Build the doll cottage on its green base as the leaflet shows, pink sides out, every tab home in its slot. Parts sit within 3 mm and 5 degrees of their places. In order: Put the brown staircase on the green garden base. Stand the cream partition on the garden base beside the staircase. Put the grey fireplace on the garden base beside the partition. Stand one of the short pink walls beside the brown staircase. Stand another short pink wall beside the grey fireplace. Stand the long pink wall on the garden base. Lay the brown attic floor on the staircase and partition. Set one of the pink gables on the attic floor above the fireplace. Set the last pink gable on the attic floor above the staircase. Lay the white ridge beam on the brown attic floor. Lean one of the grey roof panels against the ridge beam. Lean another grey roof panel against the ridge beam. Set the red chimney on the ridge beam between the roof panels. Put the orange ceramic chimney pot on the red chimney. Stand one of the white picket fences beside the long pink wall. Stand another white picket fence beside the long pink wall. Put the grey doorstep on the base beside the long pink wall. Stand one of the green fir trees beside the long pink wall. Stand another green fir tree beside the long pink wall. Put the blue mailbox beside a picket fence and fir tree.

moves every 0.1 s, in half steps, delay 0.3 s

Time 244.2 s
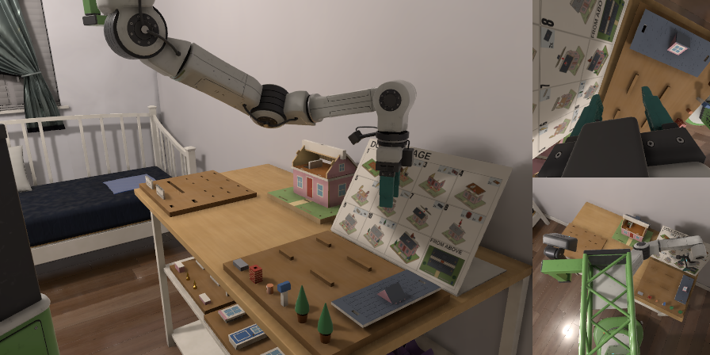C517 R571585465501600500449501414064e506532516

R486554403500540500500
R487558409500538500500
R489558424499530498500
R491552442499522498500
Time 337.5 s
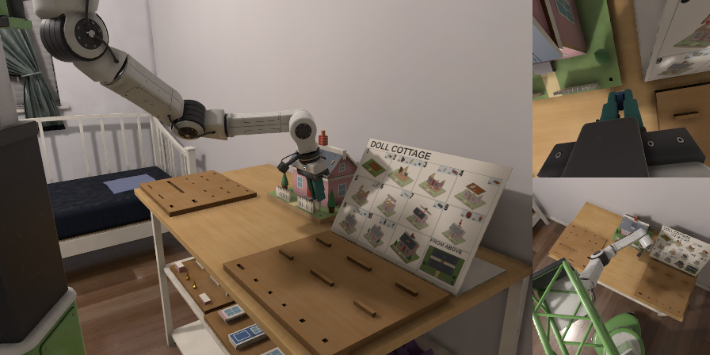C517 R541607545521597513552500415013e446542546

hold
hold
hold
hold
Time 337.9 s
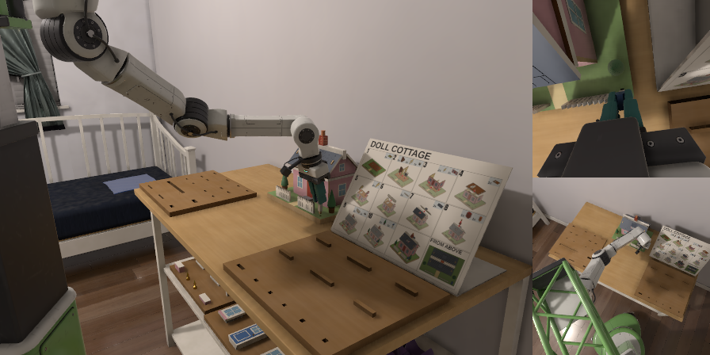C517 R542611549522597514552500415013e447541545

R500502500
R500508500
R500514500
R500518500
R502518499
hold
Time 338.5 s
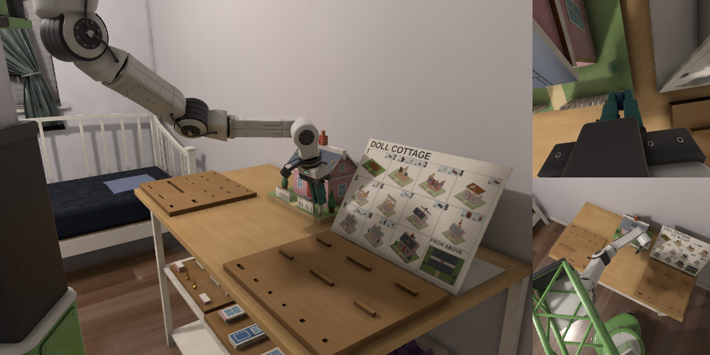C517 R542613549522597514552500415013e447542545

R499502498
hold
hold
R500500500500500500515
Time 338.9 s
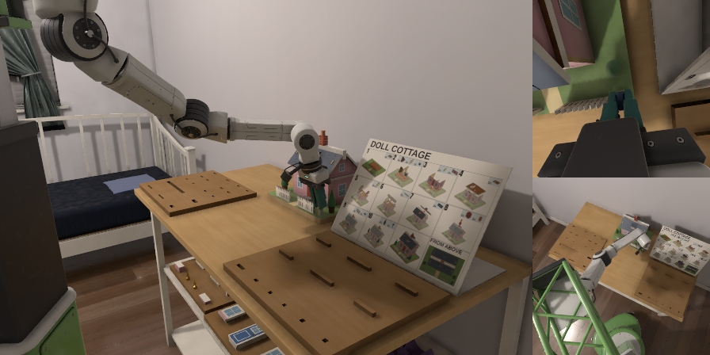C517 R542615549522597514552500415013e448542544

hold
hold
hold
hold
hold
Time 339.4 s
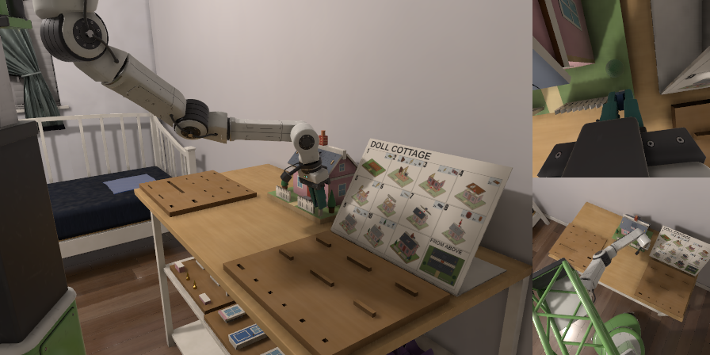C517 R542616549522597514552500415023e447542544

R496488498
R492468495
R487444491
R482422490
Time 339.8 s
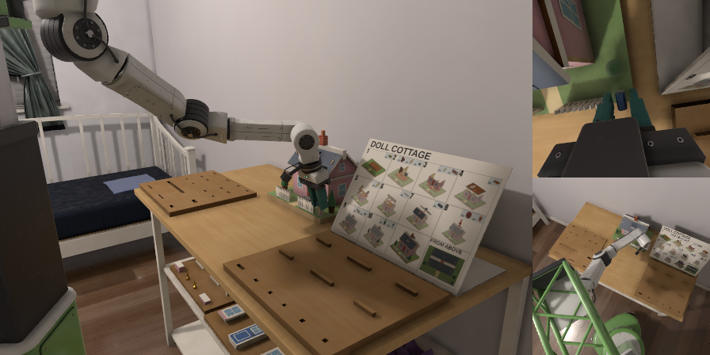C517 R542615549522597514552500415028e447542544

R478408488500500500540e480484532
R478404488498500501540e485478533
R481414488498500501540
R485432491500500500540
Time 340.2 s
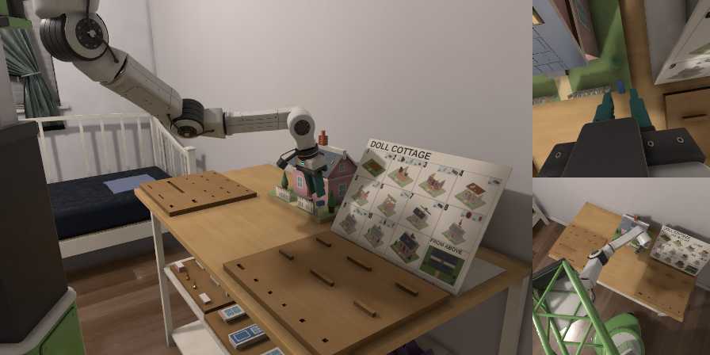C517 R538599547522596514552500415028e442541550

R491456494500500500540
R496480498499500503540
R499496498499500503540
R499500498500500500540
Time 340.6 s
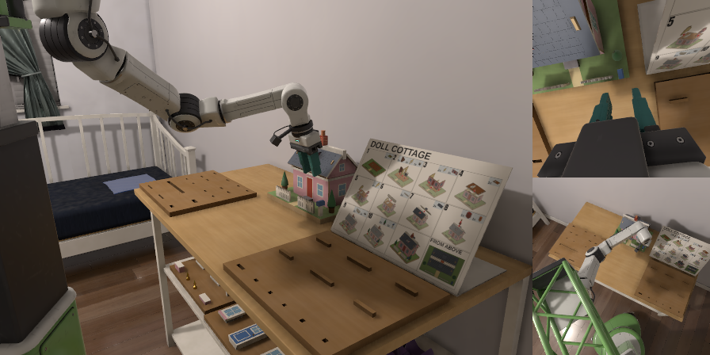C517 R535585545523596513552500415044e441538554

R500500500500500500532
hold
hold
hold
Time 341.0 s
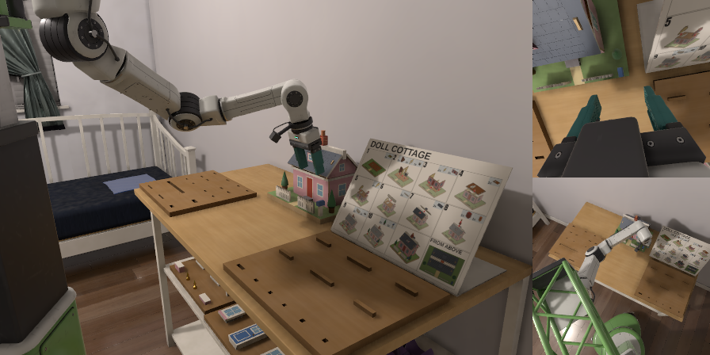C517 R535584545522597513552500415080e441538554

hold
hold
hold
hold
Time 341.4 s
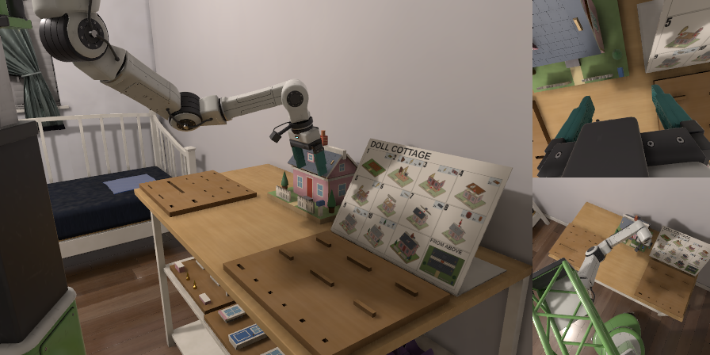C517 R535584545522597513552500415094e441538554

hold
hold
hold
hold
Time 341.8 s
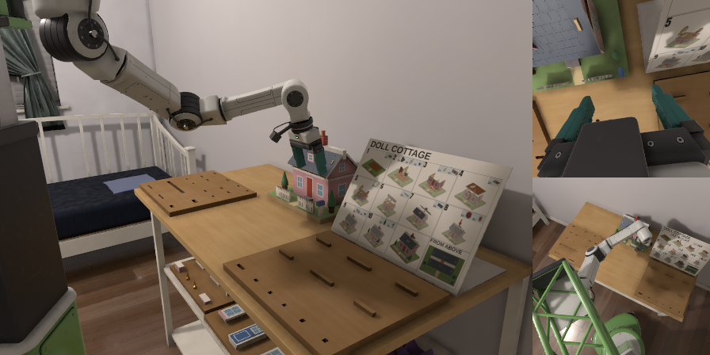C517 R535584545522597513552500415094e441538554

hold
hold
hold
hold
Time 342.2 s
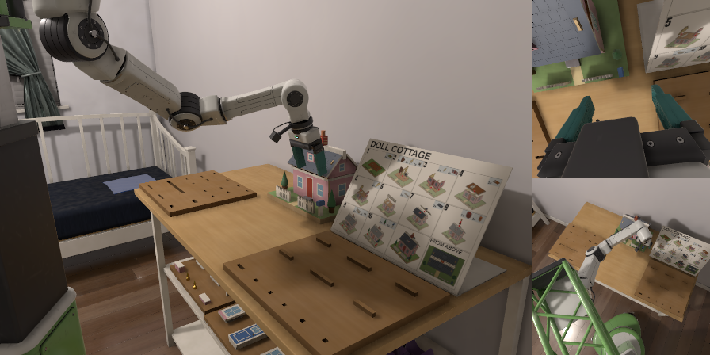C517 R535584545522597513552500415094e441538554

done
